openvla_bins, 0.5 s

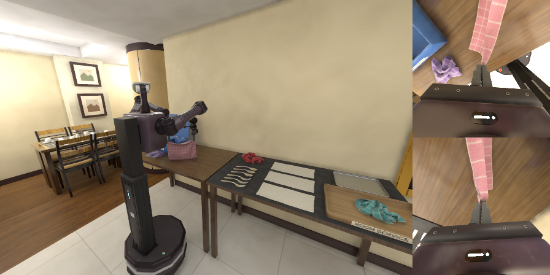R -125 27 1596, 1 94 34, -12 -33 94, 2. L -372 27 1565, 1 94 34, 29 32 -90, 1. Base. Camera 656, -3 -96 -26

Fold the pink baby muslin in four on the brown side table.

132 165 103 126 128 128 0 133 166 103 126 129 127 0 128 128 128
